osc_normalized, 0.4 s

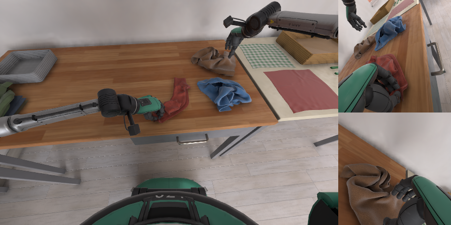R 730 -299 919, 8 -1 -100, 99 -8 9, 50, tips 15 15 125, 21 79 125, 4 79 125, -13 80 122, -28 82 110. L 408 54 813, 8 -9 -99, -56 82 -12, 2, tips 16 -43 121, 21 -57 123, 4 -62 124, -13 -61 122, -28 -63 109. Base. Head 0 49. Camera 137 0 1267, 55 0 -84, 0 -100 0

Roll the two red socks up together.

[0.000, 0.000, 0.000, 0.000, 0.000, 0.000, -0.04, 0.000, 0.000, 0.000, 0.000, 0.000, 0.000, 0.000, 0.000, 0.000, 0.000, 0.000, 0.000, 0.000, 0.000, 0.000, 0.011, -0.018, -0.004, -0.052, -0.040, -0.002, 1.00, 0.000, -0.016, -0.003, 0.001, 0.023, -0.004, 0.000, 0.021, 0.000, 0.000, 0.016, 0.000, -0.003, 0.016, 0.000, 0.000, 0.000, 0.000, 0.000, 0.000]
